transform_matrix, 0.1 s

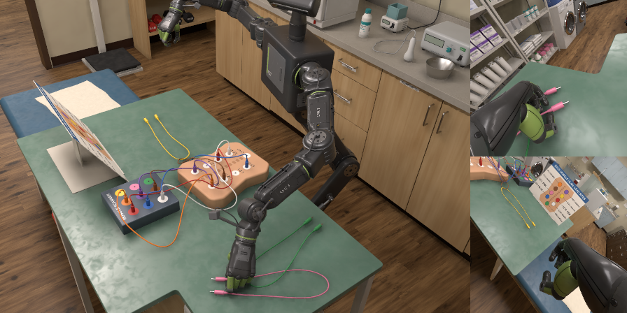R 404 -430 1109, -1 1 -100, 81 58 0, 11, tips 17 28 107, 17 66 108, 6 43 74, -10 40 66, -21 39 60. L 538 689 896, 23 -9 -97, -36 -93 0, 9, tips 18 -30 106, 18 -64 108, 6 -44 74, -10 -40 66, -22 -39 60. Base. Camera 806 1438 1989, -28 -73 -62, -94 35 1
right matrix: -0.581 0.814 -0.006 0.404 0.814 0.581 0.009 -0.430 0.011 0.000 -1.000 1.109; gripper: 0.011; thumb: 0.017 0.028 0.107; index: 0.017 0.066 0.108; middle: 0.006 0.043 0.074; ring: -0.010 0.040 0.066; little: -0.021 0.039 0.060
left matrix: 0.901 -0.364 0.235 0.538 -0.353 -0.931 -0.090 0.689 0.251 -0.002 -0.968 0.896; gripper: 0.009; thumb: 0.018 -0.030 0.106; index: 0.018 -0.064 0.108; middle: 0.006 -0.044 0.074; ring: -0.010 -0.040 0.066; little: -0.022 -0.039 0.060
base: 0.000 0.000 0.000

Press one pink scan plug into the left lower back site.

right matrix: -0.581 0.814 -0.006 0.404 0.814 0.581 0.008 -0.429 0.010 0.000 -1.000 1.109; thumb: 0.017 0.028 0.106; middle: 0.006 0.044 0.074
left matrix: 0.902 -0.365 0.231 0.537 -0.354 -0.931 -0.088 0.689 0.247 -0.002 -0.969 0.892; thumb: 0.017 -0.031 0.107; index: 0.017 -0.061 0.108; middle: 0.006 -0.044 0.075; little: -0.021 -0.039 0.060
